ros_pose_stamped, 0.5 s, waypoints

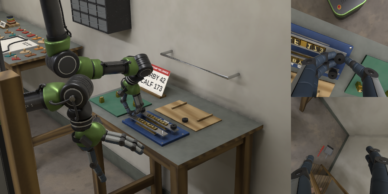R 361 -229 229, 67 -2 -74, 74 -2 67, 126, tips 0 -75 146, 12 74 147, -12 74 147. L 306 463 47, 1 -1 -100, -84 54 -2, 16, tips 0 19 145, 12 -16 145, -12 -13 145. Base. Camera 548 -1251 888, -10 91 -41, 100 9 -4
right_pose: {position: {x: 0.3611, y: -0.2293, z: 0.2294}, orientation: {x: 0.670, y: 0.650, z: 0.250, w: 0.259}}
right_gripper: {position: 0.1261}
right_thumb: {thumb_x: 0.0000, thumb_y: -0.0749, thumb_z: 0.1456}
right_index: {index_x: 0.0115, index_y: 0.0737, index_z: 0.1467}
right_middle: {middle_x: -0.0115, middle_y: 0.0737, middle_z: 0.1467}
left_pose: {position: {x: 0.3062, y: 0.4627, z: 0.0475}, orientation: {x: -0.480, y: 0.877, z: -0.009, w: 0.002}}
left_gripper: {position: 0.0163}
left_thumb: {thumb_x: 0.0000, thumb_y: 0.0187, thumb_z: 0.1454}
left_index: {index_x: 0.0115, index_y: -0.0160, index_z: 0.1450}
left_middle: {middle_x: -0.0115, middle_y: -0.0132, middle_z: 0.1453}
base: {forward: 0.0000, left: 0.0000, turn_left: 0.000}

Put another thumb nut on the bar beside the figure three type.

right_pose: {position: {x: 0.3611, y: -0.2295, z: 0.2294}, orientation: {x: 0.670, y: 0.649, z: 0.250, w: 0.258}}
right_index: {index_x: 0.0115, index_y: 0.0736, index_z: 0.1468}
right_middle: {middle_x: -0.0115, middle_y: 0.0736, middle_z: 0.1468}
left_pose: {position: {x: 0.3062, y: 0.4612, z: 0.0477}, orientation: {x: 0.153, y: 0.988, z: -0.003, w: -0.001}}
left_gripper: {position: 0.0012}
left_thumb: {thumb_x: 0.0000, thumb_y: 0.0123, thumb_z: 0.1437}
left_index: {index_x: 0.0115, index_y: -0.0125, index_z: 0.1440}
left_middle: {middle_x: -0.0115, middle_y: -0.0106, middle_z: 0.1448}
base: {forward: -0.0002, left: -0.0003, turn_left: 0.000}
